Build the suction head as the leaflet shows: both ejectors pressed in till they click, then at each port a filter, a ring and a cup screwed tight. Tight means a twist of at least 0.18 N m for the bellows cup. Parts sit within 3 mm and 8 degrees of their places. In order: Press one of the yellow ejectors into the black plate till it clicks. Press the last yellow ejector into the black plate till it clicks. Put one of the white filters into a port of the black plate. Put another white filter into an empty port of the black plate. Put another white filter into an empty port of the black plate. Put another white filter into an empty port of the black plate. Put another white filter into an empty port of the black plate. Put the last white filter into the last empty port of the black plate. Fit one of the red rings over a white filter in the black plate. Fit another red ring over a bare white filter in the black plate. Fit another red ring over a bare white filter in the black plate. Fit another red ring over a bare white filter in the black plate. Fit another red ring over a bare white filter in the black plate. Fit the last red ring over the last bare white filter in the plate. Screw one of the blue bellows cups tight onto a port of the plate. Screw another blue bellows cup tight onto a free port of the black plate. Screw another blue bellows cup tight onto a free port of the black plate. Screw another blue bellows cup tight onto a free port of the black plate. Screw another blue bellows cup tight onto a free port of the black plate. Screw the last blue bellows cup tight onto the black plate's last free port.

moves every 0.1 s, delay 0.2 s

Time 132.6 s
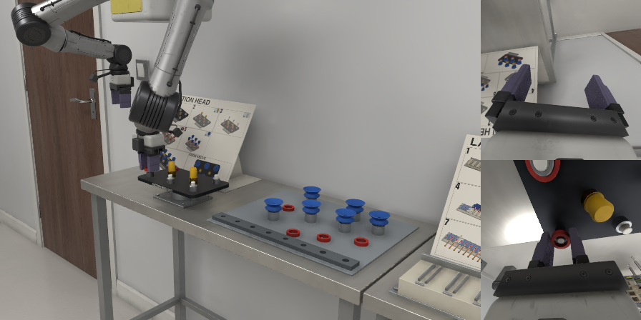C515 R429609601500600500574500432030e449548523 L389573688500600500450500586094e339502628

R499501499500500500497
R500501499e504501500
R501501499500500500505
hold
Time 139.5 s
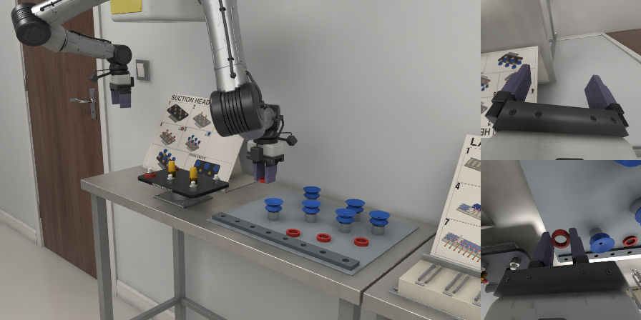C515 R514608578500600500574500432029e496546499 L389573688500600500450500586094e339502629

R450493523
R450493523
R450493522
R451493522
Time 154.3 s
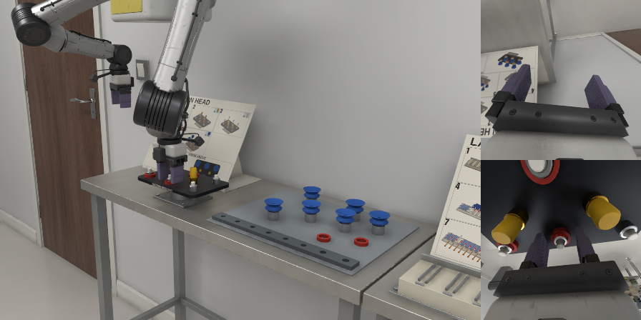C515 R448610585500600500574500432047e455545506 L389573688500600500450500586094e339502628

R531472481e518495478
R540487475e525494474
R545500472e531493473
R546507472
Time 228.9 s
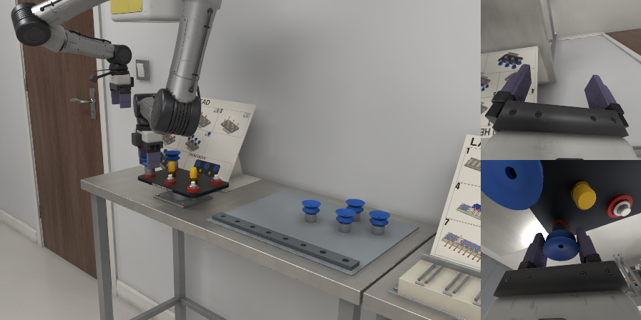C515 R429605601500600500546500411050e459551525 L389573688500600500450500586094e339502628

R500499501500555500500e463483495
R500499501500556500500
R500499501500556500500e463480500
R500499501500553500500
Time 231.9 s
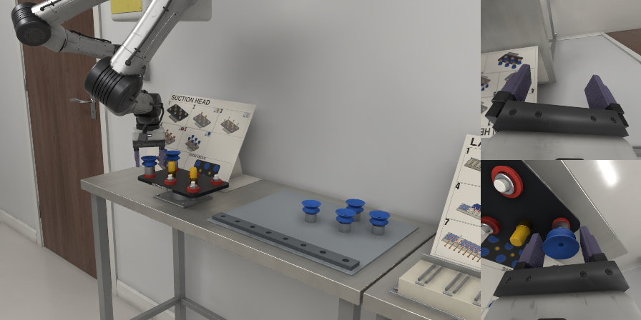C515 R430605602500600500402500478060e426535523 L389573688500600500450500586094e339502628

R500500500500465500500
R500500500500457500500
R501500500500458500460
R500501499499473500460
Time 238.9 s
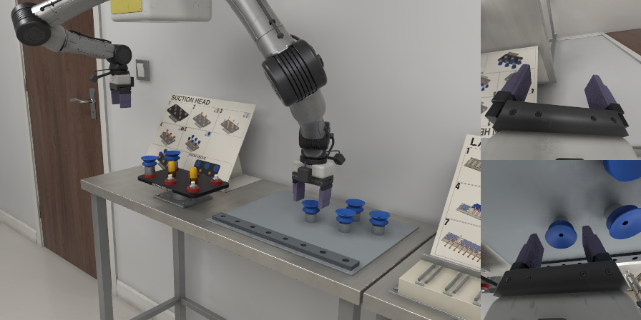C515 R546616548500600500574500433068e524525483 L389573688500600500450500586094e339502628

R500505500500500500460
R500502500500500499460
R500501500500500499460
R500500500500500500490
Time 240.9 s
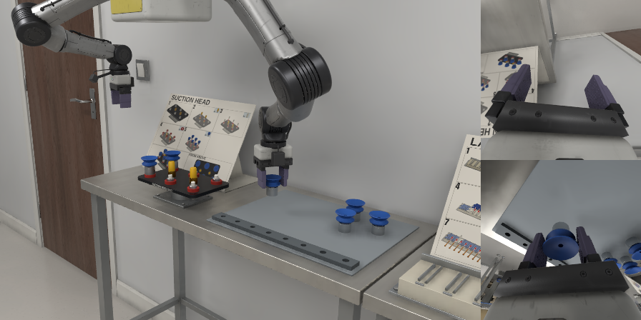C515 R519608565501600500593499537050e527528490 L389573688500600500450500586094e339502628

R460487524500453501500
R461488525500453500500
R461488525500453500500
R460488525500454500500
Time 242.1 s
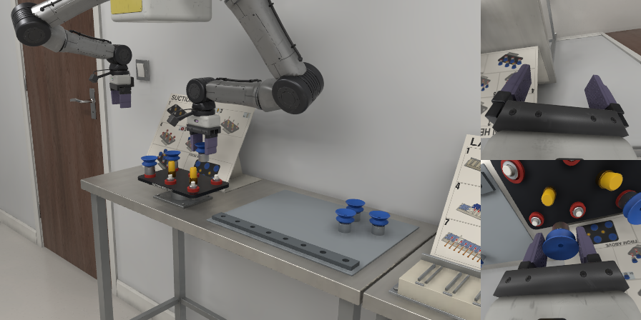C515 R470592597500600500423500564050e533539544 L389573688500600500450500586094e339502628

R491516505500492501500
R497514501
R499508500
hold
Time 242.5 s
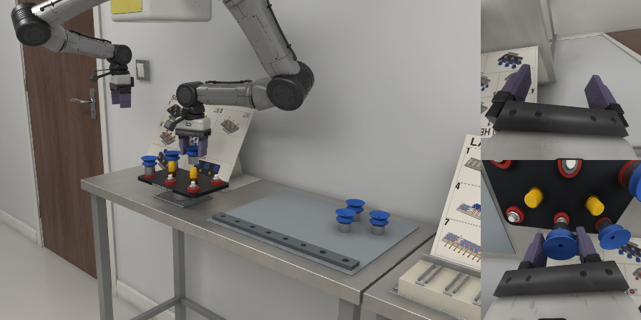C515 R463597601500600499409500541050e530538556 L389573688500600500450500586094e339502628

hold
hold
R501507501
R501514502
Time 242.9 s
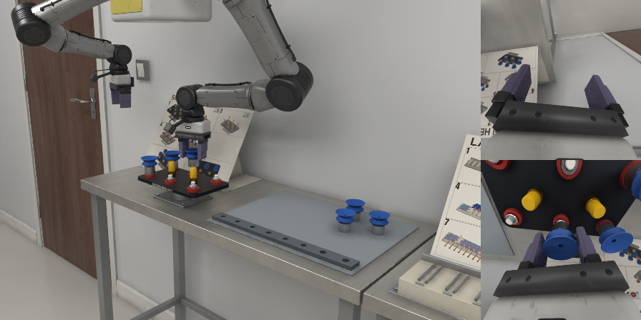C515 R463599601500600500409500542050e530539556 L389573688500600500450500586094e339502628

R500514501
R500509500501504500500
R500504500501524500500
R500501500500547500500
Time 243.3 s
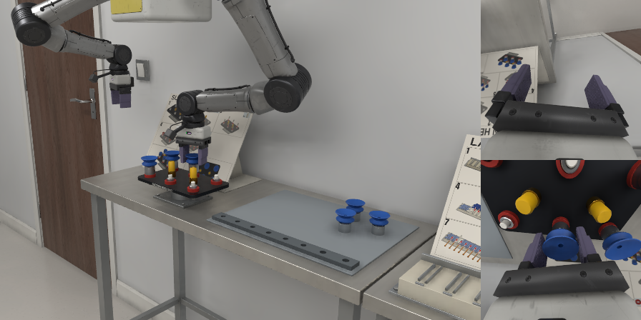C515 R463603602500600500409500542050e529540556 L389573688500600500450500586094e339502628

R500501500500558500500
R499501500500560500500
R499501500500560500500
R499501501500560500500
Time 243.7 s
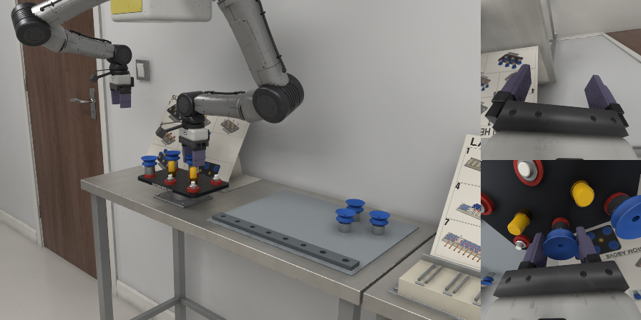C515 R463604602500600500454500589050e522545546 L389573688500600500450500586094e339502628

R499501501500560500500
R499501501500561500500
R499501501500561500500
R499501502500561500500
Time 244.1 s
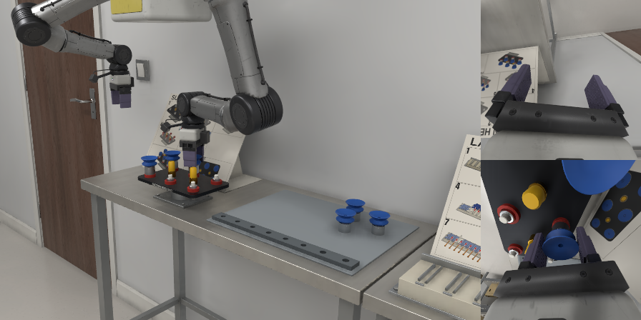C515 R463604602500600500538500592050e508551534 L389573688500600500450500586094e339502628

R499501502501560500500
R500501502501560500500
R500501502501560500500
R500501502500560500500
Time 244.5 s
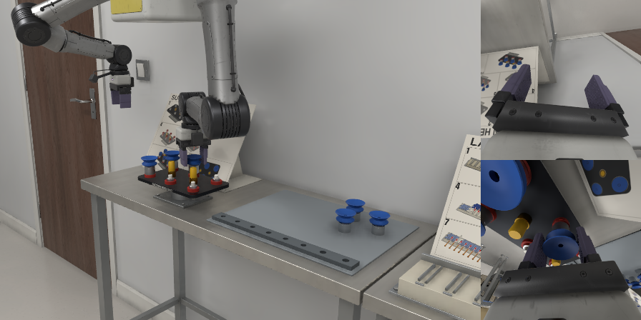C515 R463604602500600500595500530050e489553525 L389573688500600500450500586094e339502628

R500501502500561500500e452495495
R501501502500561500500
R501501502500560500500
R501501502500560500500
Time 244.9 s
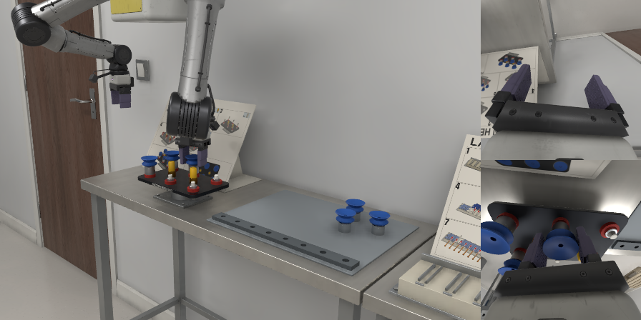C515 R463604602500600500584500446050e469552521 L389573688500600500450500586094e339502628

R501501502500561500500
R501501502500561500500e451483512
R502501501500561499500
R502501501500556499511e463483515
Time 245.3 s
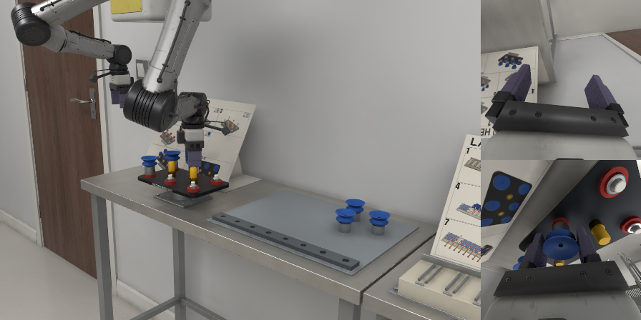C515 R463604602500600500513500401050e447547523 L389573688500600500450500586094e339502628

R501501500500536500500
R501501500500514500500
hold
hold
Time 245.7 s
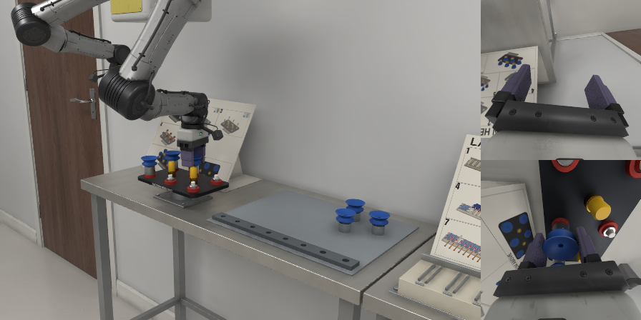C515 R463604602500600500451500413050e432540528 L389573688500600500450500586094e339502628

hold
hold
hold
R500500500500478500500e521510490
R500500500500455500500
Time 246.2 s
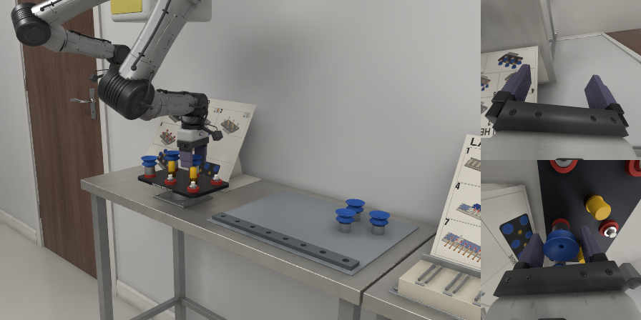C515 R463604602500600500450500413061e432540529 L389573688500600500450500586094e339502628

R502501500500445500500
R500501500500444501500
R499500500500444501500e548516491
R501500500500445500500
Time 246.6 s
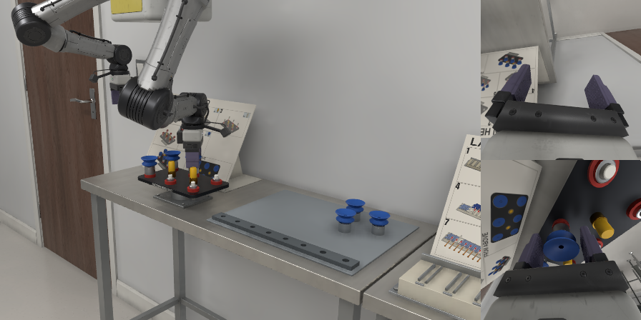C515 R463604602500600500509500400061e444546524 L389573688500600500450500586094e339502628

R501500500500445500500
R500500500500445501500
R500500500500445501500e548507505
R501500500500445500500
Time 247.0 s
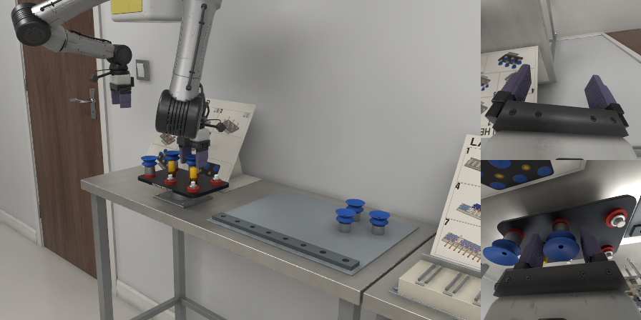C515 R463604602500600500579500439061e464551521 L389573688500600500450500586094e339502628

R501500500500445500500
R499500500500445500500
R500500501500445500500
R500500501499445501500
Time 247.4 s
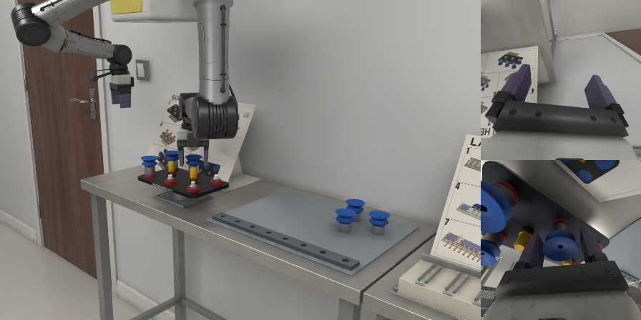C515 R463604602500600500599500515061e483554523 L389573688500600500450500586094e339502628

R500500500499445501500e541494521
R500500500500446500500
R501500500500445500500
R500500500500449501460
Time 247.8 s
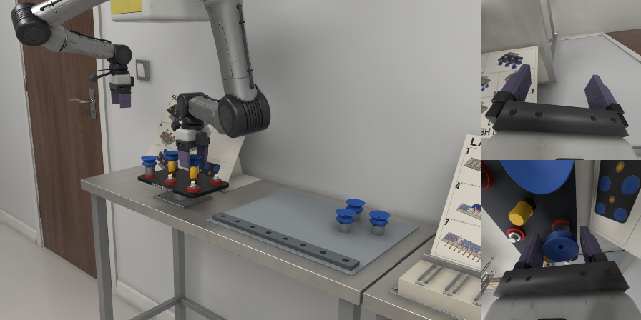C515 R463604602500600500558500582061e500552530 L389573688500600500450500586094e339502628

R500500501500468501460
R499500500500488500460
hold
R500500500500500500460
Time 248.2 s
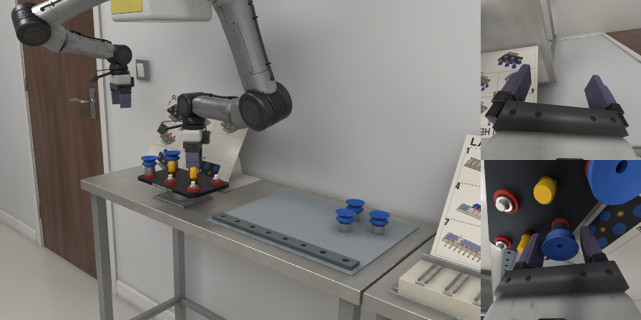C515 R464604602500600500503500600061e513549538 L389573688500600500450500586094e339502628

R501500500500500500490
R501500500500505500490
R500500501500525500490
R500500501500547500500
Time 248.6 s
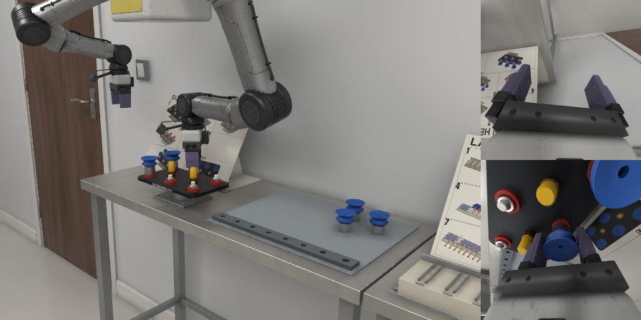C515 R463605602500600500502500600050e513549538 L389573688500600500450500586094e339502628

R500500501500558500500
R500500501500560500500
R500500501500560500500
R500500501500560500500
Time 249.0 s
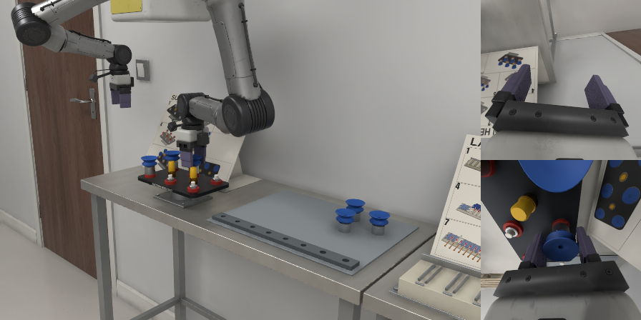C515 R463605602500600500564500577050e503552531 L389573688500600500450500586094e339502628

R500500501501561500500e457502484
R500500501501561500500
R500500501500560500500
R500500501500560500500
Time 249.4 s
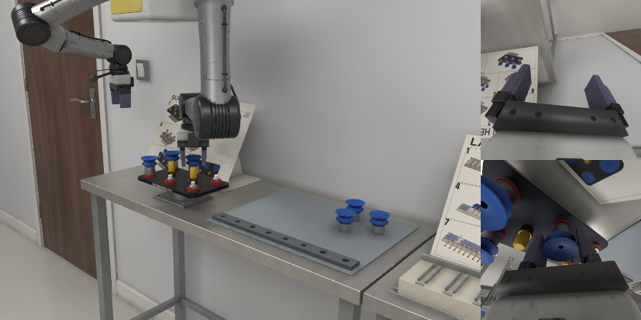C515 R463605602500600500600500499050e484554523 L389573688500600500450500586094e339502628

R500500501500560500500
R500500501500560500500e451490500
R500500501500560500500
R500500501500560500500
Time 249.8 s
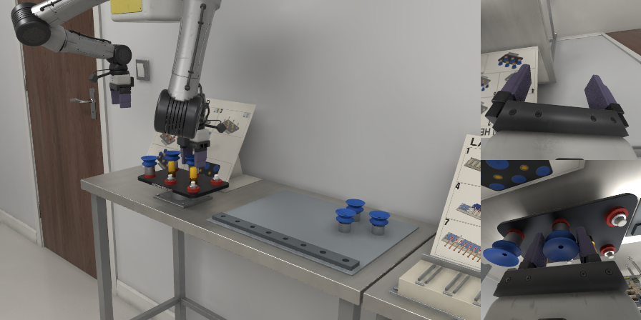C515 R463605602500600500563500422050e463551521 L389573688500600500450500586094e339502628

R500500501500560500500
R500500501500560500500e453480515
R500500500500560499500e466484514
R500500500500560500500e486493506
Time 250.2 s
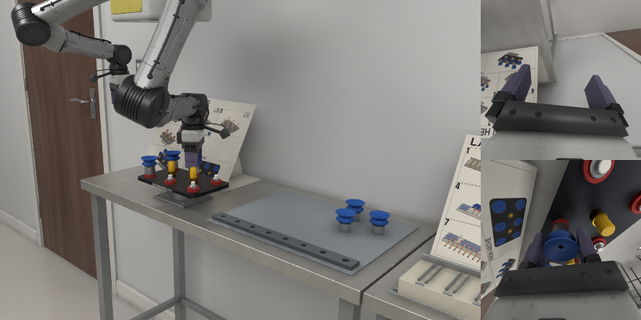C515 R463605602500600500480500402050e442545524 L389573688500600500450500586094e339502628

R500500500500560500500e499499501
R500500501500560500500e501500500
R500500501500560500500e499499501
R500500500500557500511e499500500
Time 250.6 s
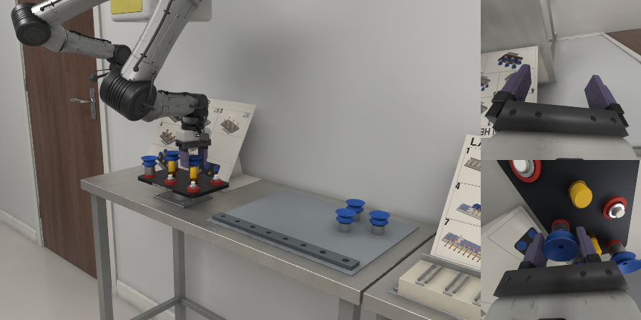C515 R463605602500600500412500453050e433541528 L389573688500600500450500586094e339502628

R500500500500537500500e501501499
hold
hold
hold
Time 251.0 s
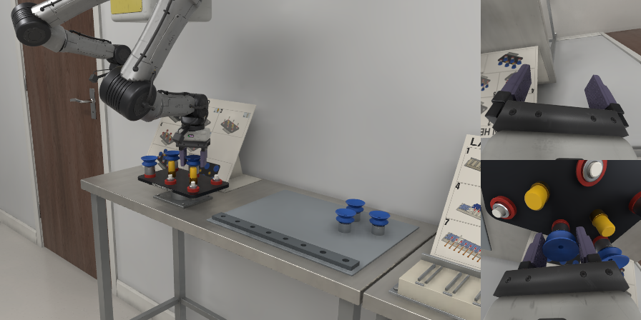C515 R463605602500600500401500517050e433541528 L389573688500600500450500586094e339502628

hold
hold
hold
R500499501500476500500
R500498501500451500500e539518485
